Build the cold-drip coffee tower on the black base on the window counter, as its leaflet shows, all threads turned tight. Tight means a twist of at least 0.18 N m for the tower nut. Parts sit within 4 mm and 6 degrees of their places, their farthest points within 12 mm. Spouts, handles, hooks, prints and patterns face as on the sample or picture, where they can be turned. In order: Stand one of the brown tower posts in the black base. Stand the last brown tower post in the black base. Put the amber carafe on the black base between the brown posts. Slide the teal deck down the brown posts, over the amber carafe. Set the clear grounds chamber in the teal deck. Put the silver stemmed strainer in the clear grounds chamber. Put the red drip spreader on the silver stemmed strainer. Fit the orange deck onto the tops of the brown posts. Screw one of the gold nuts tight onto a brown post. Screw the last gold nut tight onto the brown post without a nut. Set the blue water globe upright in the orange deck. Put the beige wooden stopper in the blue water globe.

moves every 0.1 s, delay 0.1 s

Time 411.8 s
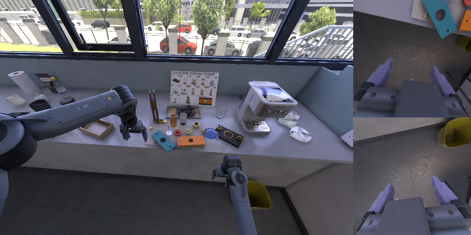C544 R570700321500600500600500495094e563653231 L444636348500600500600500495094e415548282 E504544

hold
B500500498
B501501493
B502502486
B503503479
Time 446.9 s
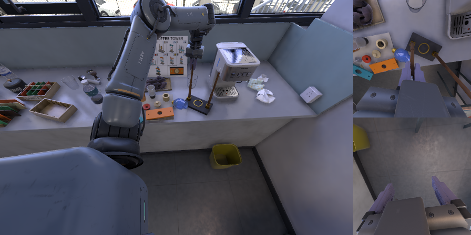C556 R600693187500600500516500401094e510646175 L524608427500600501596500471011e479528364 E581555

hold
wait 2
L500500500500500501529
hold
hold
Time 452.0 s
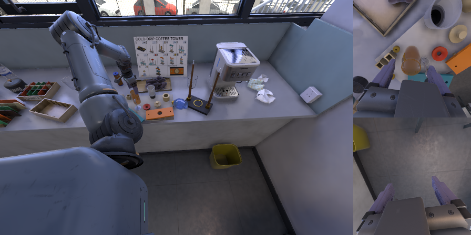C556 R600693187500600500516500401094e510646175 L415654424500600500569500428080e418538360 E581555

L500524499
L500523500
L500521500
L500518500500500500475
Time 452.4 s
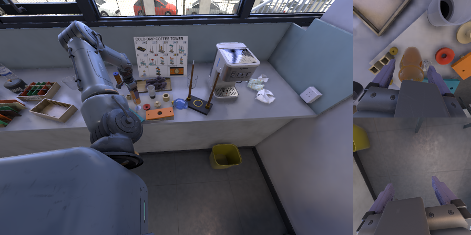C556 R600693187500600500516500401094e510646175 L415665423500600500569500428080e419545363 E581555

L500512500
L500505501
hold
L499500500
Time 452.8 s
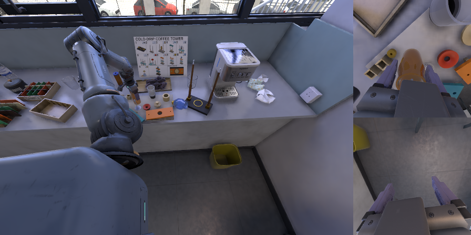C556 R600693187500600500516500401094e510646175 L415668424500600500569500428060e419547364 E581555

hold
hold
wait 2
L500486500
L500470500
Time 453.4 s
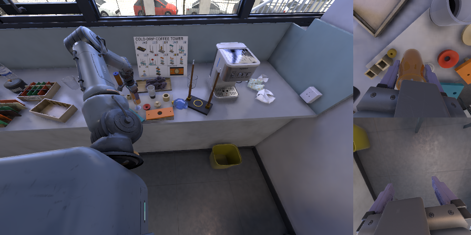C556 R600693187500600500516500401094e510646175 L415667423500600500569500428060e419545363 E581555

L501458500
L504452498
L514453495499502500500
L525459491499504500500
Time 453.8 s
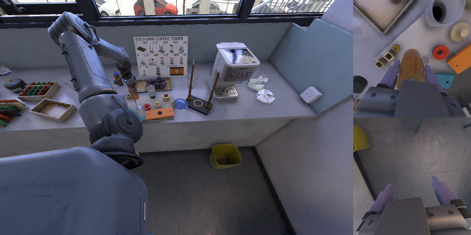C556 R600693187500600500516500401094e510646175 L417648423500600501569501428060e418532357 E581555

L537471487500505500500
L544482484500506500500
L547492483499506500500
L548497483499506499500
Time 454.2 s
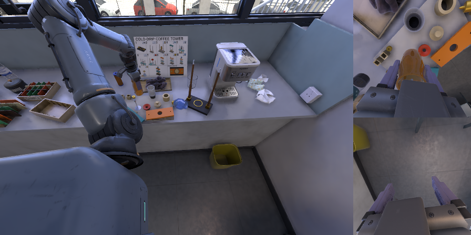C556 R600693187500600500516500401094e510646175 L434636417499600501563501422060e421523353 E581555

L549499482500507499500
L549499482500507500500
L549499482500507500500e514497505
L549499482500507500500
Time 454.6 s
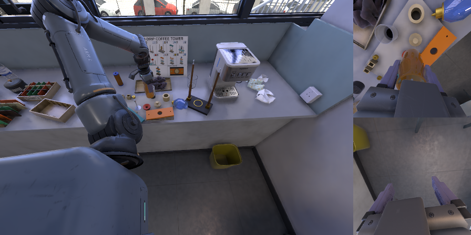C556 R600693187500600500516500401094e510646175 L456636409500600500554501416060e425522354 E581555

L549499483500507500500
L549499483499507499500
L549498482499507499500
L549498482500506500500
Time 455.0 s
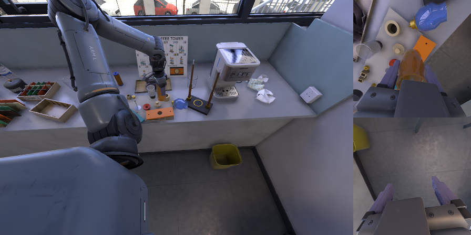C556 R600693187500600500516500401094e510646175 L478635401500600500545500411060e432523359 E581555

L549499483500506500500
L549499484500507500500
L550499486500507500500
L550499490500507499500e530517515
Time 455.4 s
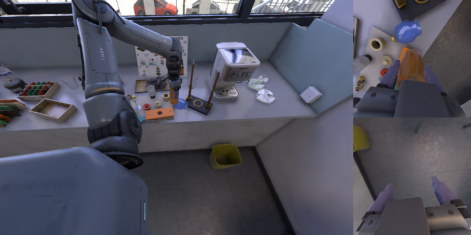C556 R600693187500600500516500401094e510646175 L500634393500600500535500406060e442530366 E581555

L549499497500508499500e534515513
L547498504500508500500e538514510
L544498512500507500500e539514508
L539499521500507499500
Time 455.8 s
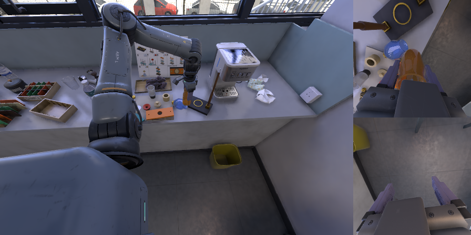C556 R600693187500600500516500401094e510647175 L521634393500600500524500403060e459536370 E581555

L535501530500507499500
L532504537500507500500
L528513537501507500500
L523526534501506499500
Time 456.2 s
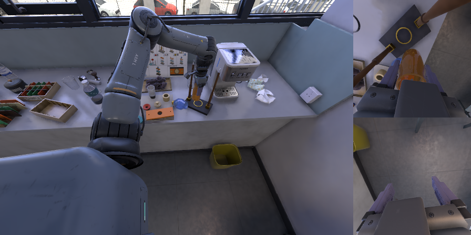C556 R600693187500600500516500401094e510646175 L536635407500600499514499401060e480538368 E581555

L515537525501504499500
L508544514
L503543506
L500534501
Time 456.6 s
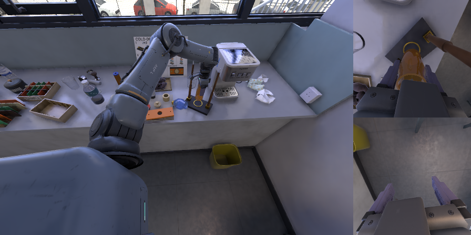C556 R600693187500600500516500401094e510646175 L542652416500600500509500400060e491550368 E581555

L500520500
L500508501
hold
hold
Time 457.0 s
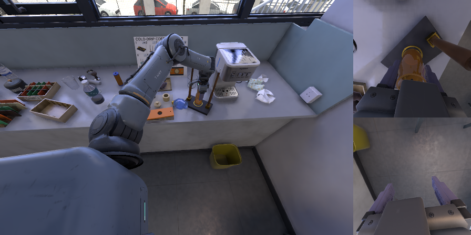C556 R600693187500600500516500401094e510646175 L542660416501600500509500400060e492553368 E581555

hold
L500503499
L500505499
L500506499
L500506500
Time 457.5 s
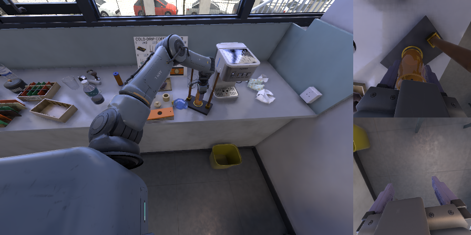C556 R600693187500600500516500401094e510646175 L542661416501600500509500400060e493554368 E581555

L500507500
L500506500
L500503500
L500501500
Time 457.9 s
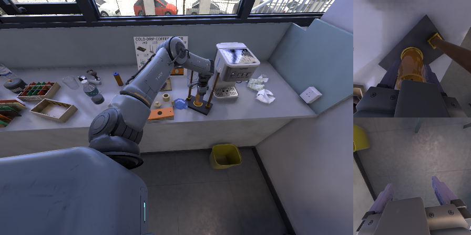C556 R600693187500600500516500401094e510646175 L542664416500600500509500400060e493556368 E581555

hold
hold
L500501500500501500522
hold
L500501500500500500500
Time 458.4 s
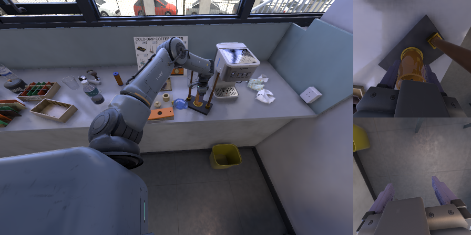C556 R600693187500600500516500401094e510646175 L542664416500600500508500400062e493556368 E581555

hold
hold
L500499500
L500491500
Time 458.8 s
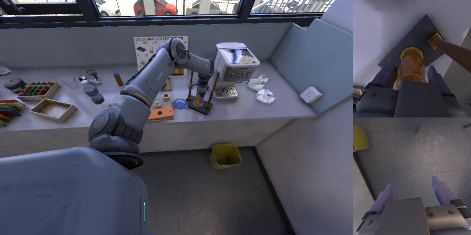C556 R600693187500600500516500401094e510646175 L542664416500600500509500400082e493556368 E581555

L500477500
L500463499
L499453497
L496453488500502501500
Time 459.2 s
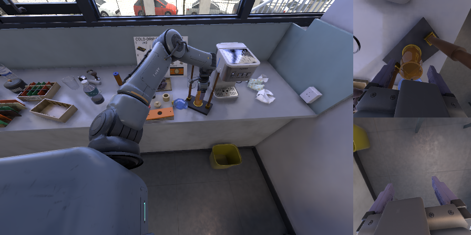C556 R600693187500600500516500401094e510646175 L542649415501600500509500400082e489546368 E581555

L492460473500504501500
L487474460499505501500
L484490452499506500500
L479502451500508500500e463494505
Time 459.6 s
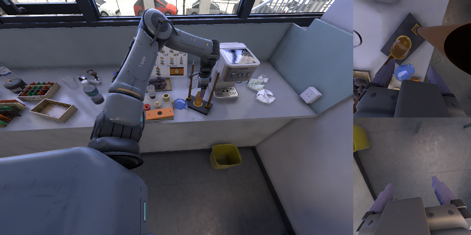C556 R600693187500600500516500401094e510646175 L537637400501600500501500400082e474537369 E581555

L472508454500509501500e463500505
L465511463499508501496e462504505
L459513472499508500500e462499501
L454513479500508500492e464491495
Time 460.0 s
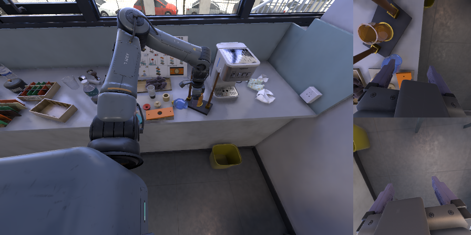C556 R600693187500600500516500401094e510646175 L522641383500600500488500401082e457536370 E581555

L450513486500508500500e467483490
L448513493499508501489
L447513497499508501500
L446513499500507500496
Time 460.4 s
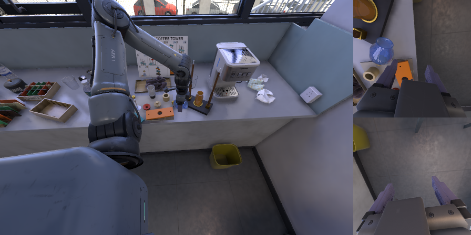C556 R600693187500600500516500401094e510646175 L500647379500600500476500403070e444528365 E581555

L446512499500507500500
L446512499500507501496
L446513500500507501500
L447513500500507500497
